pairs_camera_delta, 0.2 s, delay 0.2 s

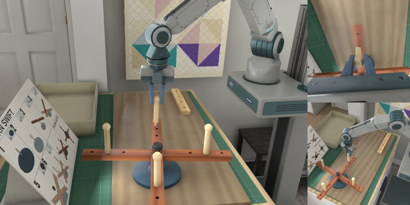R 11 -8 1041, -2 92 38, 100 1 1, 23. Base. Camera 1418, 1 -92 -40

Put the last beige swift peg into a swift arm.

position x=+1 y=+7 z=+2 rotation rx=+0.7 ry=+0.4 rz=-1.0 grip=-1 | base forward=+0 left=+0 turn_left=+0.0
